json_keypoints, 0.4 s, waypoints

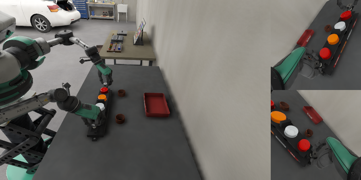R 530 -172 86, 1 -1 -100, 96 27 1, 32, tips 14 23 124, 24 70 125, 6 70 125, -10 40 62, -21 39 57. L 529 171 86, 0 0 -100, -86 51 0, 32, tips 16 -23 124, 23 -71 125, 6 -70 126, -9 -40 64, -22 -39 57. Base. Camera 690 -605 596, 5 81 -58, 100 -2 5
{"right": {"points": [528.4, -171.0, 206.4, 504.7, -179.1, 86.3, 554.4, -165.0, 86.6], "thumb": [14.4, 23.1, 124.3], "index": [23.5, 69.9, 125.1], "middle": [6.3, 69.7, 125.5], "ring": [-9.8, 39.7, 62.2], "little": [-21.3, 39.4, 57.4]}, "left": {"points": [529.1, 171.1, 206.3, 506.6, 184.7, 86.4, 551.0, 158.1, 86.2], "thumb": [15.5, -23.4, 124.1], "index": [23.4, -70.5, 125.5], "middle": [6.0, -69.7, 125.5], "ring": [-9.4, -39.9, 64.2], "little": [-21.8, -39.4, 56.9]}, "base": [0.0, 0.0, 0.000]}

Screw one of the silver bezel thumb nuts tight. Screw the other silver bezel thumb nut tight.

{"right": {"points": [529.7, -173.4, 205.0, 516.3, -195.1, 84.9, 544.0, -151.3, 85.1], "thumb": [14.6, 22.3, 124.4], "index": [23.5, 70.0, 125.0], "middle": [6.3, 69.6, 125.5], "ring": [-9.8, 39.7, 64.9], "little": [-21.2, 39.4, 58.8]}, "left": {"points": [529.9, 170.6, 205.5, 503.9, 166.2, 85.6, 554.8, 176.3, 85.4], "thumb": [15.7, -23.3, 124.1], "index": [23.4, -70.3, 125.5], "middle": [6.1, -69.8, 125.5], "ring": [-10.4, -39.8, 65.5], "little": [-20.8, -39.4, 59.9]}, "base": [0.0, 0.1, 0.000]}
